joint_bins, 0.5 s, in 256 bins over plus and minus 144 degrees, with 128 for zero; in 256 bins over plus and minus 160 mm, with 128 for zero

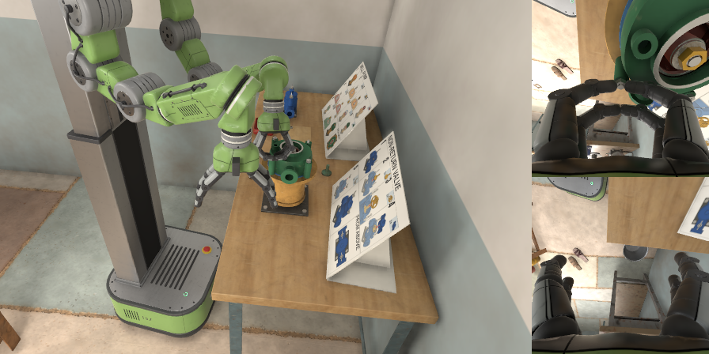R joints 24 -22 91 47 111 158 72, 445 -361 307, 0 -1 -100, 96 28 0, 126, tips 18 -82 142, 18 82 142, -18 82 142, -18 -82 142. L joints -28 0 31 86 145 129 8, 471 -67 213, 12 -28 -95, 93 38 0, 8, tips 18 12 129, 18 -12 130, -18 -6 127, -18 7 128. Torso joints 831. Base. Camera 619 -922 836, -15 77 -62, 97 23 5

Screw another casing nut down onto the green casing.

128 128 128 128 128 128 128 255 128 128 128 128 128 128 128 128 128 128 128 128 130 133 139 105 120 145 60 0 128 128 128 128 128 128 128 128 128 128 128 128 128 128 128 128
